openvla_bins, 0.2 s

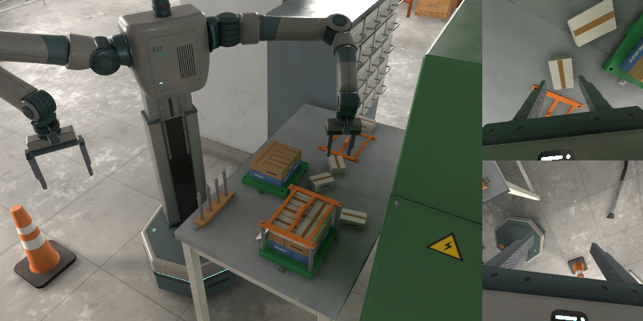R -545 54 1263, 5 79 61, -90 30 -32, 128. L 393 -33 1630, 4 69 72, -100 3 2, 70. Base. Camera 1070, -4 -79 -61

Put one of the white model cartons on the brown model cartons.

128 128 128 128 128 128 255 129 131 131 129 129 128 140 128 128 128
